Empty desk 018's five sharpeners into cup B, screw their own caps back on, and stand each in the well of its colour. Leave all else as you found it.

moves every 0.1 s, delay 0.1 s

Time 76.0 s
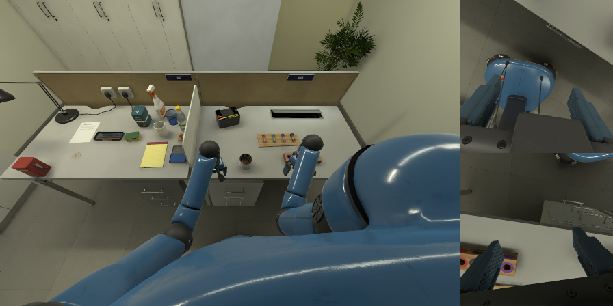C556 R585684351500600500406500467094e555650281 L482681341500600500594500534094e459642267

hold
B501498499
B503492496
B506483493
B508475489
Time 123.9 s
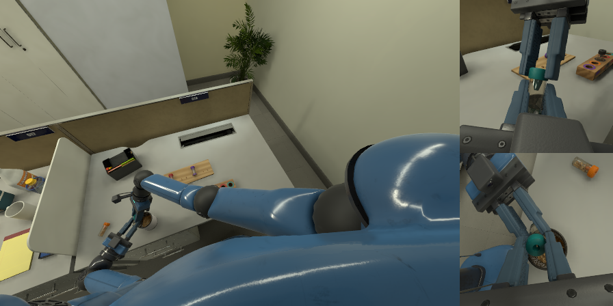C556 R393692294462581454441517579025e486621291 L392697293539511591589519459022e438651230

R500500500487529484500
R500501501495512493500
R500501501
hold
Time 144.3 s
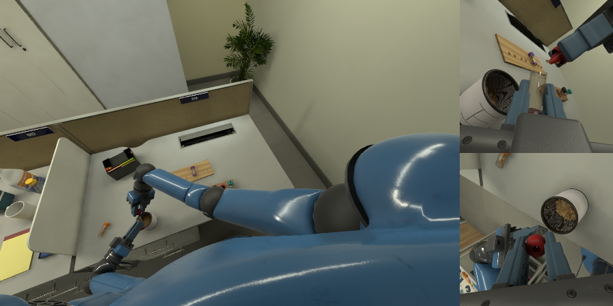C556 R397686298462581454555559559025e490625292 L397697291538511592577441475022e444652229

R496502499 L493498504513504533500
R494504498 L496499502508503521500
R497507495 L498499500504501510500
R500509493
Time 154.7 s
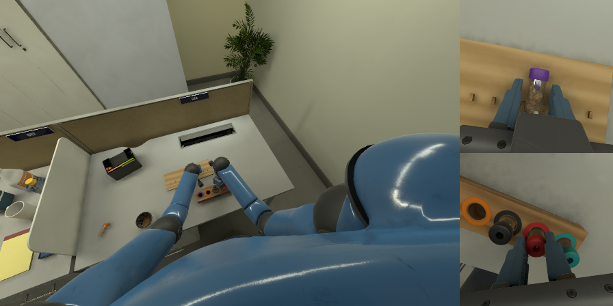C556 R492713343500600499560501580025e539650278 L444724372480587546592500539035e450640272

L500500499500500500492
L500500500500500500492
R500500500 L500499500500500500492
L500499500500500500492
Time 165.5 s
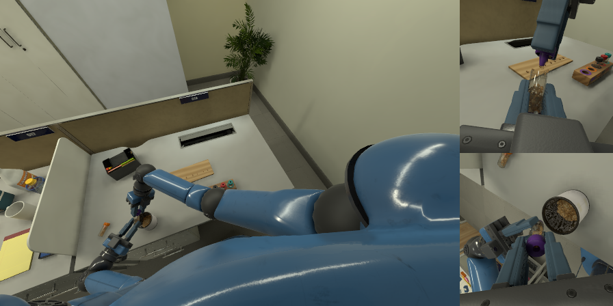C556 R397685298461581455554559560025e491626291 L393696292538511592592501461022e440651229

L510502496482495457500
L510504496481494455500
L509504496481494454500
L508504497481495453500
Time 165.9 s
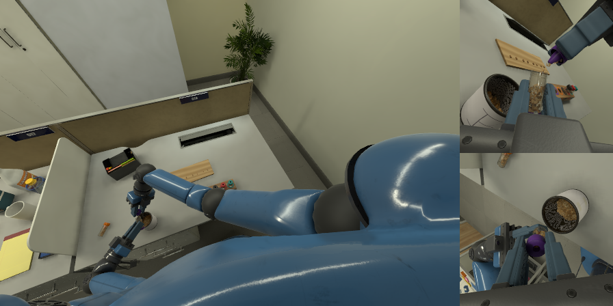C556 R397685298461581455554559560025e491626291 L397698291538511592572434478022e444652229

L505504498481495453500
L503503499480495454500
L502502500480495454500
L500502501481494454500
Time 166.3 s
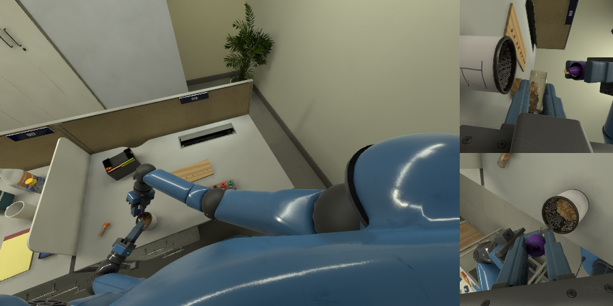C556 R397685298461581455554559560025e491626291 L400699290539511592501401511022e445652229

L498501502481494454500
L497500503481495454500
L495500503481495455500
L494500503482495458500
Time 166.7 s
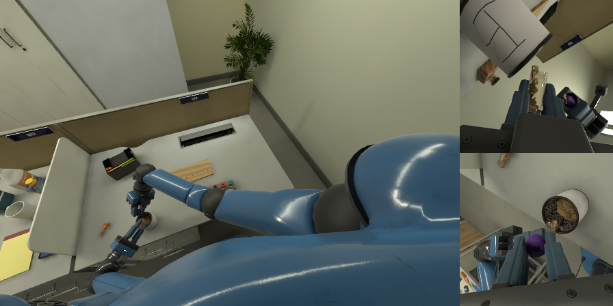C556 R397685298461581455554559560025e491626291 L398700291538511592443425533022e444652229

L495500502486496468500
L497500502491497479500
L499500501496499490500
L500499500499500497500
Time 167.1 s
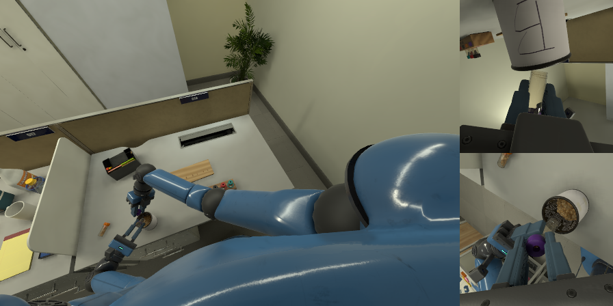C556 R397685298461581455554559560025e491626291 L397700292538511592416462540022e442652229

hold
hold
L500500500
hold
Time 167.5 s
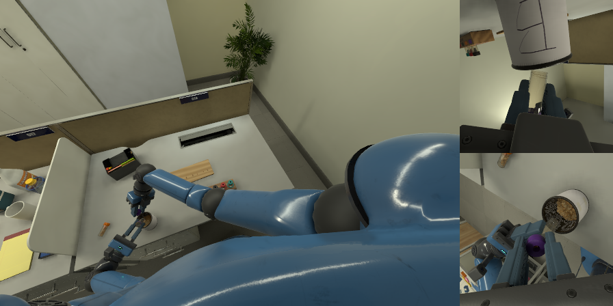C556 R397685298461581455554559560025e491626291 L396700292539511592416463540022e442652229

hold
hold
hold
hold
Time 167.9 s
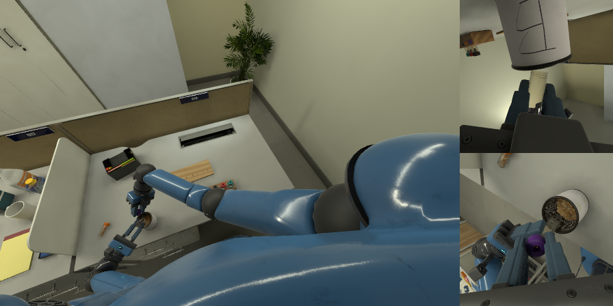C556 R397685298461581455554559560025e491626291 L396700292538511592416463540022e441652229

L501500499503501507500
L503499498507502516500
L505499497512503528500
L506499497516504539500
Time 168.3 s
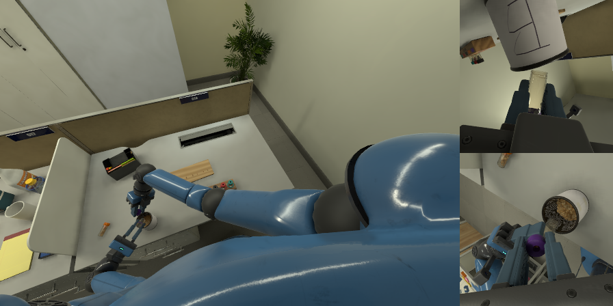C556 R397685298461581455554559560025e491626291 L398700291538511592429439537022e443652229

L506499497518505544500
L505500497520506546500
L503499498520506547500
L500498499520506547500
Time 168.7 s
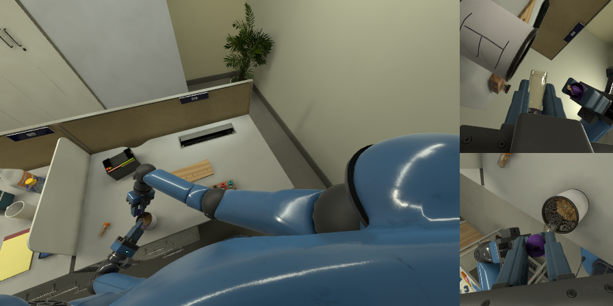C556 R397685298461581455554559560025e491626291 L399700290538511592481404519022e445652229

L498497499520506547500
L496496500520505548500
L495496502520505548500
L493496503519506547500
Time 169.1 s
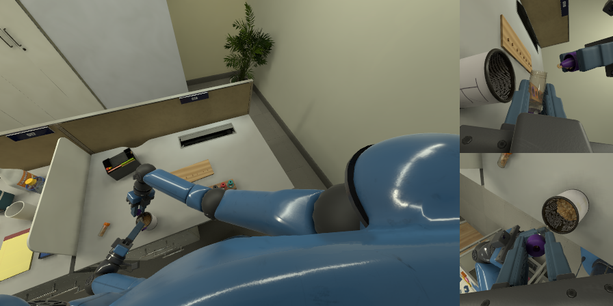C556 R397685298461581455554559560025e491626291 L398698290538511592552415488022e445652229

L491495504519505545500
R499500500 L491496504518505542500
R496502500 L494498503513504532500
R494504499 L496498502509502521500
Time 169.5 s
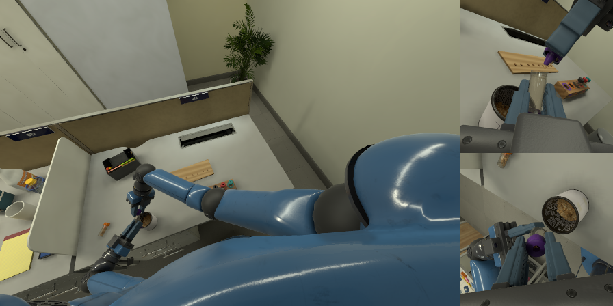C556 R396686298461581455554559560025e491626291 L395697292539511592589470466022e442652229

R497507495 L498499501505501511500
R500509492
R501508493
R499505497
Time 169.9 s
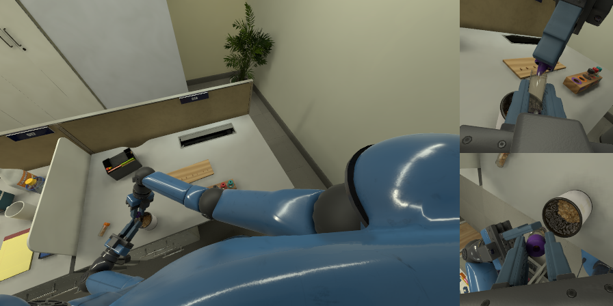C556 R395689296462581455554559560025e489625291 L394696292538511592592485463022e441652229

R496503500 L501500500500500501500
R495502500 L500500501501500503500
R496502499 L497500501505501511500
R497503498500501501500 L496499501508503519500
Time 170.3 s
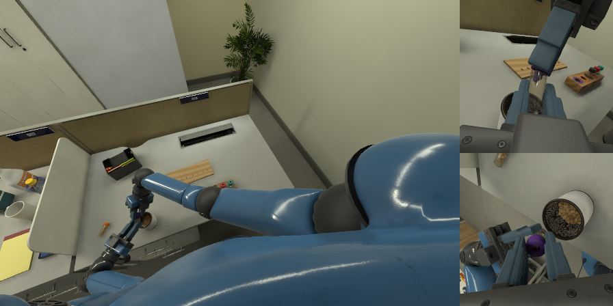C556 R394691295462581455554559560025e488623291 L393697292538511592592490463022e441652229

R498504497498504499500 L497499501508503520500
R499504497495510495500 L499499501507502517500
R500502499489525486500 L499499501505501509500
R501501499481539478500 L501500501502501503500
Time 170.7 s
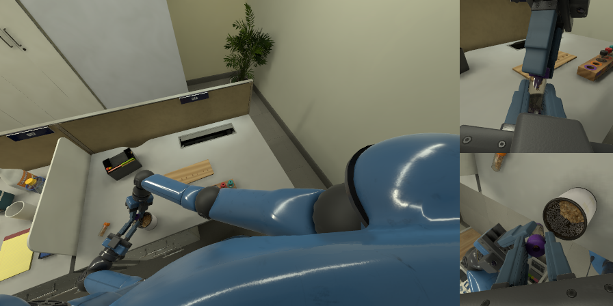C556 R393692294461580455565559548026e487622291 L392696293537511592590518461022e439651230

R501500499478545475500
R501500499477546474500
R501500499476546474500
R501500499476546474500
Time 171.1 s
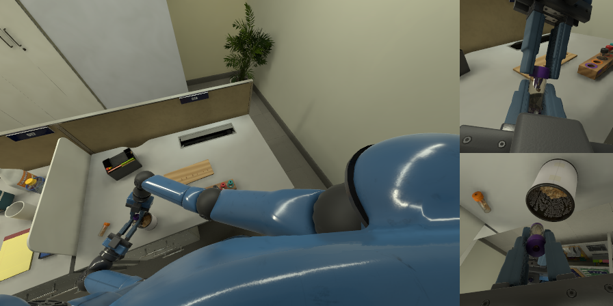C556 R393692295461581456592531475025e488624290 L392697293538512592590520461022e439651230

R500499499477546475500
R500499499477545475500
R500499499477546476500
R500499499477547476500
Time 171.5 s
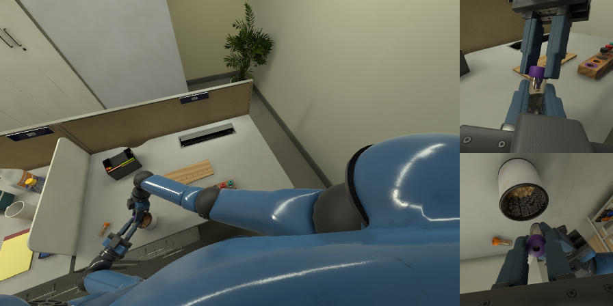C556 R394692294462581456554481418025e487623290 L392697293538512592589520460022e439651230

R500500499477546476500
R500500499477546475500 L500499500
R500499499477547475500
R500500499478547475500
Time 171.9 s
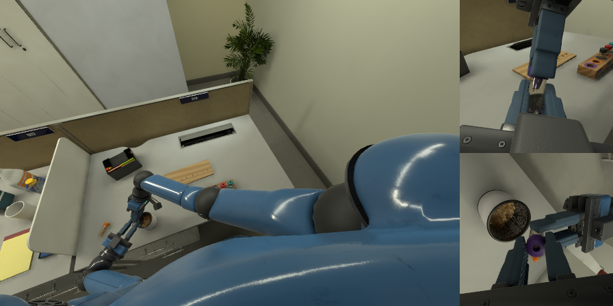C556 R394692294462581455477445420025e487623291 L392696293539511592589521460022e439651230

R500500500478547476500
R499500500478547476500
R499500500478546475500
R500500500478546475500
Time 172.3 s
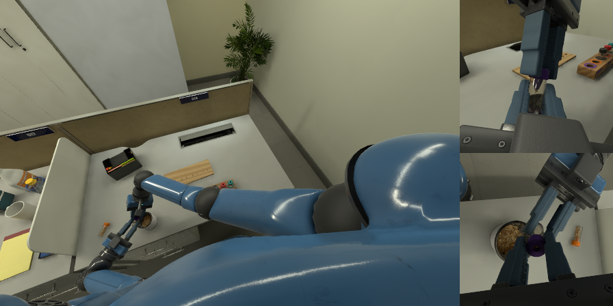C556 R394692294462581455416449480025e487623291 L392696293539511592589521460022e439651230

R500500500479547475500
R500500500479547474500
R500500500478546474500
R499500500478547474500
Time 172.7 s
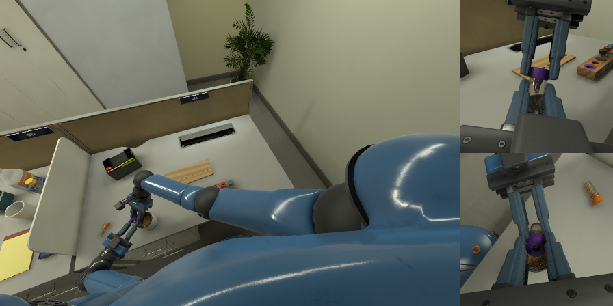C556 R394692294462580454416491554025e487622291 L392696293539510592589520460022e439651230

R499500500479547474500
R500500500480544476500
R500500500487529485500
R501500501494511493500 L500500500502497502500
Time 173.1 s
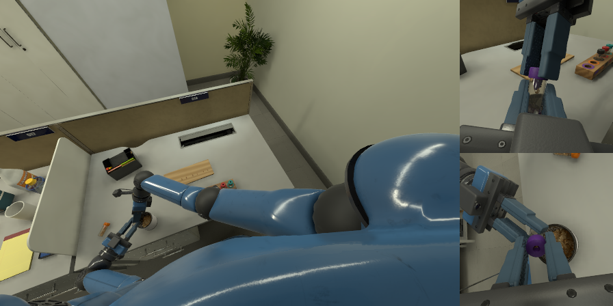C556 R393692294461580455471535589025e487623291 L392696293540511591589519458022e438651230

R500500500498504497500
hold
R500499500499502499500 L499499500501498502500
hold
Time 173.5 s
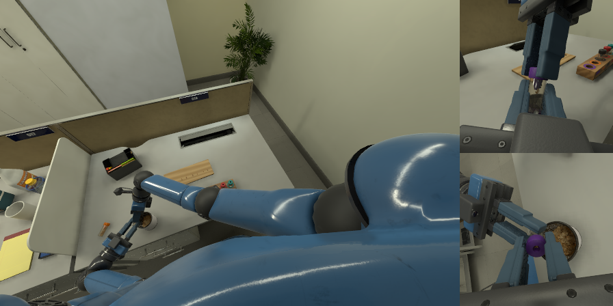C556 R393692294461581455473537589025e487622291 L392696293539511592589520460022e438651230

L500500500
hold
R501500500498502498500
hold
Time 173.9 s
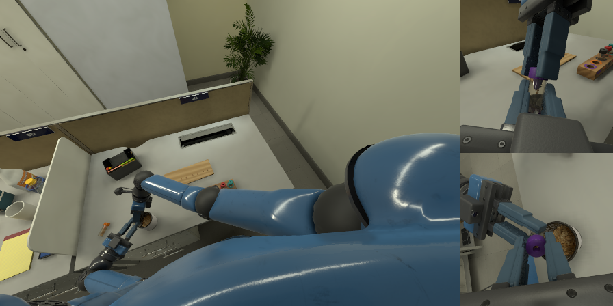C556 R393692294461581455474537589025e487623291 L392696293538511592589520460022e439651230

R500500500499502499500
L499499500501500500521
hold
L500499500
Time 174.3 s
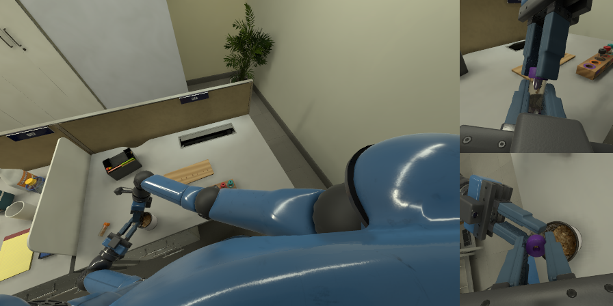C556 R393692294461581455475538589025e487622291 L392696293539511591589519459023e438651230

hold
R501499501500499501500 L500500499500499501500
R504497507 L497497494
R509495516501500500500 L492494487497499500500
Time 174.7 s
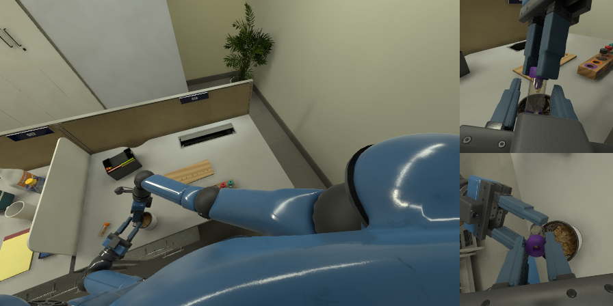C556 R394692295461580455475538589025e487622291 L392696292538511592589521460043e439651230

R521495526504503496500 L475497485488497501500
R534495534506508491500 L457503485478493502500
R546496536508511488500 L446509486474492503500
R554498533509511487500 L442515487473492503500
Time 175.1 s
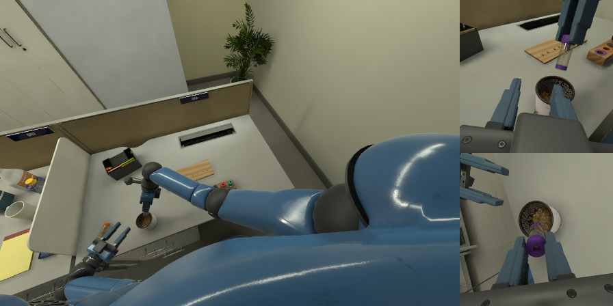C556 R405690307465586463486534593025e494629292 L378696286531533589592513463043e436651229

R559502530509511487500 L439518488473492503500
R560504528508511487500 L439520488473492504500
R561507526508512486500 L442522490473491504500
R562510525509512486500 L447523492474491503500
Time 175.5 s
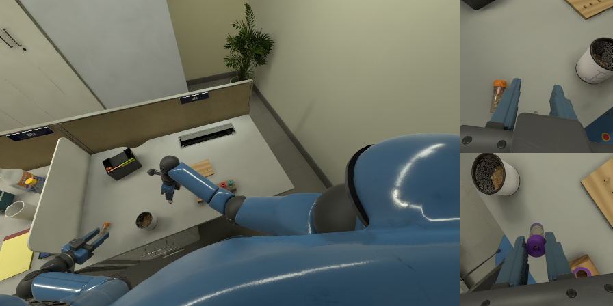C556 R431691321478596481508522597025e510639289 L351705280519568571596504471043e419648231

R560516522509511486500 L461520495478493503500
R555522519509511487500 L477516498484495503500
R539523513507509489500 L491510500491498502500
R520520507505506492500
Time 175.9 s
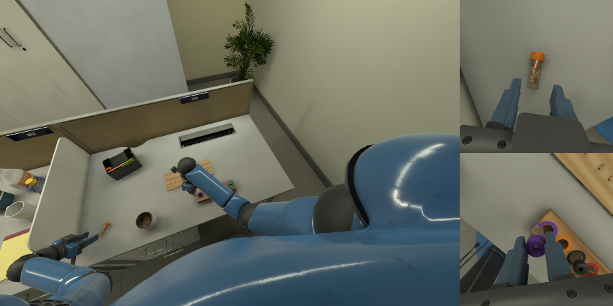C556 R456699330495600496528506596025e522646284 L336713278510586550598500480043e406642235

R507512503503503496500
R502505500
L500500500
hold
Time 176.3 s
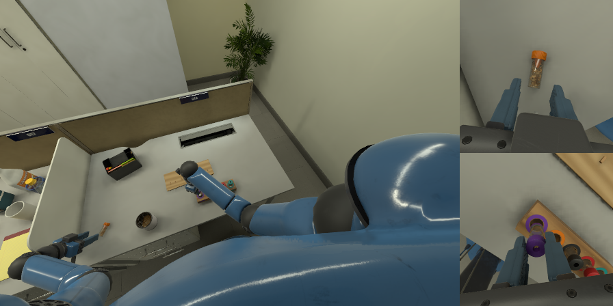C556 R460703331500600499532501595025e524646284 L336713279510587549598501479043e406642236

R500499500
hold
hold
hold
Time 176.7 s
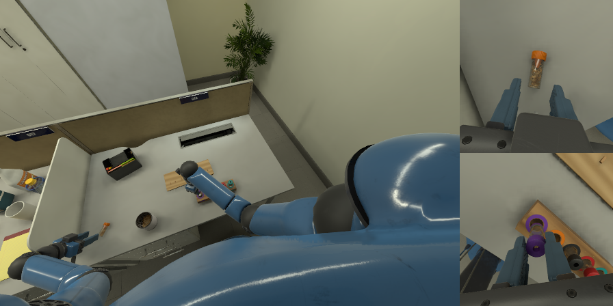C556 R459703331500600499532501595025e523646283 L335713279510587549598501479043e406642236

hold
hold
R500504500 L501505505500499499500
R500507500501501500500 L502512511
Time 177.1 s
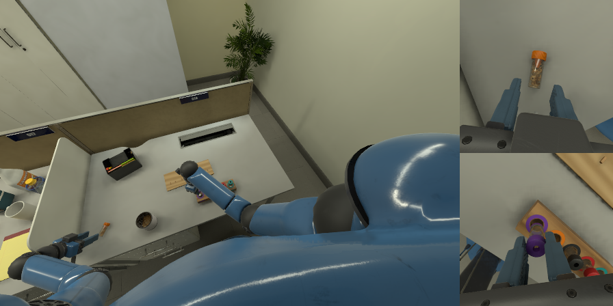C556 R459703331500600499532501595025e523646284 L336714279510586549598500480043e406642236

R500508500 L503517514
R500509500 L503519514
R500512500 L502517512
R500513500 L502514509
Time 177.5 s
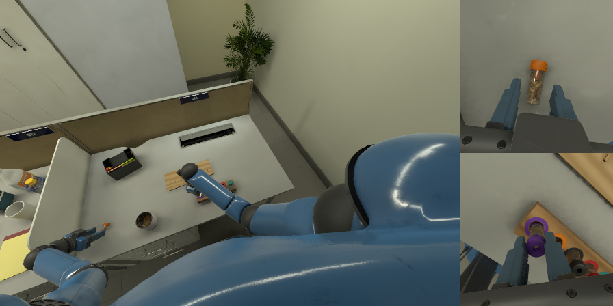C556 R459707331500600500533500595025e524646283 L337721285510586549598499480043e403640239

R500513500 L501511506
R500511500 L502509505500500500492
R500506500 L501505503
L500501501
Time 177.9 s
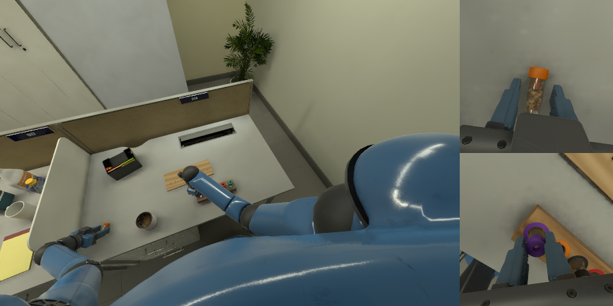C556 R459713331500600500533500595025e523646284 L338726288511586549598499480043e400638241

hold
L501500500500500500492
hold
L500500500500500500492
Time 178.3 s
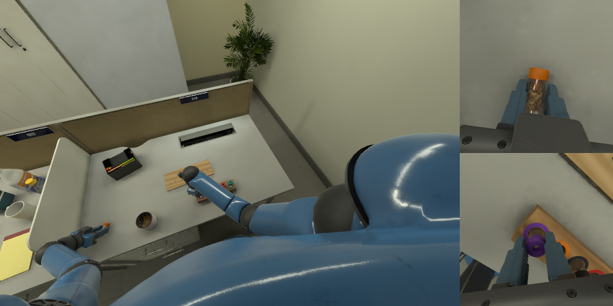C556 R459713331500600500533500595025e523646284 L337726288510586549598500480028e399637241

hold
L500499499500500500492
hold
L500500500500500500492
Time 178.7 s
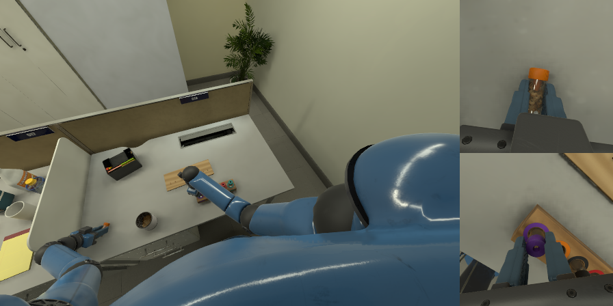C556 R459713331500600500533500595025e523646284 L337726288510586549598500480022e399637241

hold
hold
hold
hold
